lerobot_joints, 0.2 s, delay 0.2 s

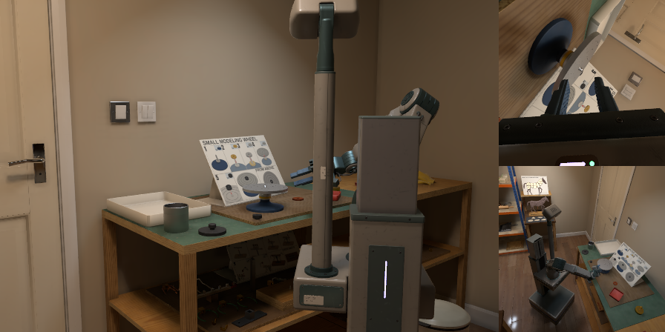R joints 40 41 60 119 61 41 -77, 490 265 135, 0 95 -32, -60 26 76, 36. Torso joints 388. Base. Camera -1281 130 419, 98 17 -13, 17 -98 0
{"j1.pos": 39.7, "j2.pos": 40.8, "j3.pos": 60.5, "j4.pos": 118.6, "j5.pos": 61.2, "j6.pos": 41.0, "j7.pos": -77.0, "grip.pos": 33, "t1.pos": 388.3, "forward.pos": 0.0, "left.pos": 0.0, "turn_left.pos": 0.0}

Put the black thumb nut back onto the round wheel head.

{"j1.pos": 34.9, "j2.pos": 26.3, "j3.pos": 63.7, "j4.pos": 120.6, "j5.pos": 48.6, "j6.pos": 34.0, "j7.pos": -87.7, "grip.pos": 45, "t1.pos": 388.3, "forward.pos": 0.0, "left.pos": 0.0, "turn_left.pos": 0.0}
